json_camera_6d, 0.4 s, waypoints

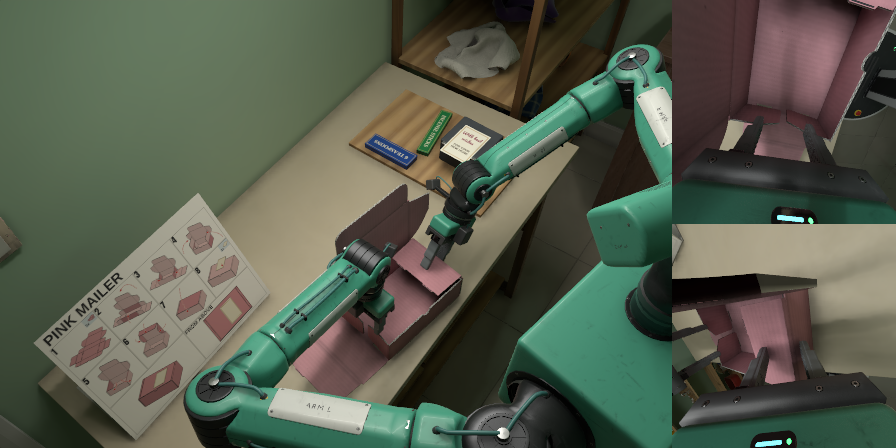R 216 80 1392, -32 80 50, 66 -19 72, 46. L 64 198 1313, 4 60 80, 72 54 -44, 59. Base. Camera 1253, -6 -60 -80
{"right": {"position": [0.216, 0.080, 1.392], "rotation": [-0.677, -0.567, 0.469, 0.662, -0.191, 0.725], "gripper": 0.046}, "left": {"position": [0.064, 0.198, 1.313], "rotation": [0.694, -0.592, 0.409, 0.718, 0.535, -0.445], "gripper": 0.059}, "base": [0.000, 0.000, 0.000]}

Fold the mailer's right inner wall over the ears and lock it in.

{"right": {"position": [0.211, 0.088, 1.396], "rotation": [-0.658, -0.653, 0.376, 0.719, -0.396, 0.572], "gripper": 0.030}, "left": {"position": [0.064, 0.206, 1.321], "rotation": [0.695, -0.593, 0.406, 0.717, 0.528, -0.456], "gripper": 0.060}, "base": [0.000, 0.000, 0.000]}
